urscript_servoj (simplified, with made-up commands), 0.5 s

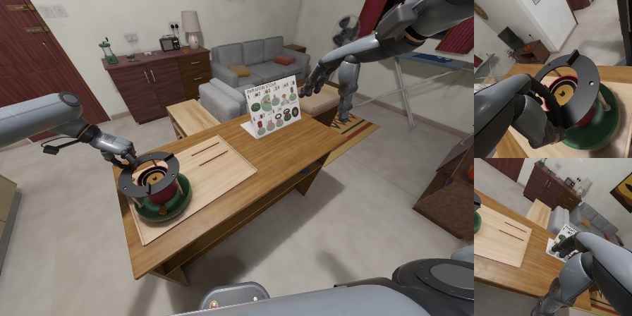R joints 36 91 6 114 -83 90 -157, 439 -244 486, 0 0 -100, 97 25 0, 96, tips 17 -13 122, 29 106 123, 6 107 125, -18 107 121. L joints 75 80 -81 81 140 -76 -89, 555 339 215, 0 -3 -100, 10 99 -3, 22, tips 17 -18 124, 25 -66 125, 6 -45 63, -13 -42 56. Torso joints 705. Camera 130 -10 660, 68 -8 -73, -12 -99 0
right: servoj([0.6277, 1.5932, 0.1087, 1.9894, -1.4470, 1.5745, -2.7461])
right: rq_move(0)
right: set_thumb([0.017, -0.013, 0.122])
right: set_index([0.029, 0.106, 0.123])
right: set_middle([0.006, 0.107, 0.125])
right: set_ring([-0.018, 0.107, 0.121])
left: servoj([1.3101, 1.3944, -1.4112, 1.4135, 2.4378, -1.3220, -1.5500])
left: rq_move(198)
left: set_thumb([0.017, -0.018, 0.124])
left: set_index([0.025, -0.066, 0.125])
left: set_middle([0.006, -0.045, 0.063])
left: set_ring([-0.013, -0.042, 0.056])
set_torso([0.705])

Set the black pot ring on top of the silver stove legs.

right: servoj([0.6288, 1.5932, 0.1072, 1.9892, -1.4471, 1.5741, -2.7460])
left: servoj([1.2911, 1.3808, -1.4099, 1.4017, 2.4350, -1.3104, -1.5636])
left: rq_move(238)
left: set_thumb([0.025, -0.057, 0.110])
left: set_index([0.022, -0.030, 0.107])
left: set_ring([-0.013, -0.041, 0.057])
